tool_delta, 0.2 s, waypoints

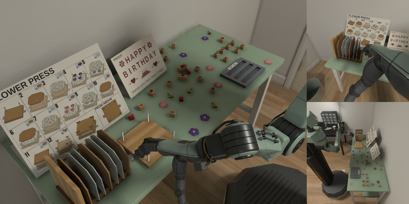R 5 683 408, -38 88 -29, -65 -3 76, 115, tips 20 -33 134, 27 148 132, 5 148 133, -16 149 129. Base. Camera 823, -1 69 72, 100 1 0

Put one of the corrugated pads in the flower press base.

R490537500501518501500t500496499i500501500m500501501r500501499
